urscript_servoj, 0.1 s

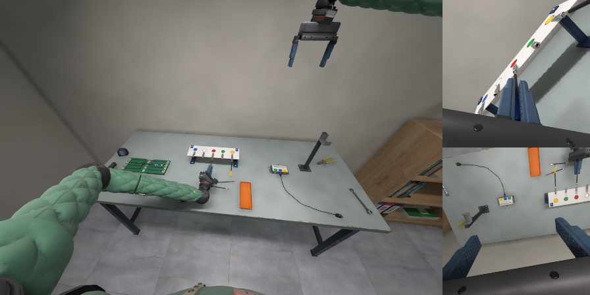R joints 124 47 -108 92 -67 97 -136, 799 -298 742, 0 0 -100, 0 100 0, 110. L joints 59 34 -113 96 -50 -75 -117, 790 102 120, 99 -15 4, -3 -44 -90, 5. Torso joints 914. Camera 148 2 880, 74 3 -67, 4 -100 0
servoj([2.1722, 0.8145, -1.8778, 1.6124, -1.1678, 1.6937, -2.3805]) # right
rq_move(0) # right
servoj([1.0351, 0.6000, -1.9766, 1.6684, -0.8651, -1.3070, -2.0498]) # left
rq_move(243) # left
set_torso([0.914])

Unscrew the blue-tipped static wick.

servoj([2.1706, 0.8133, -1.8780, 1.6096, -1.1684, 1.6932, -2.3822]) # right
servoj([0.9410, 0.6067, -1.8489, 1.6477, -0.9222, -1.2962, -1.5507]) # left
rq_move(255) # left
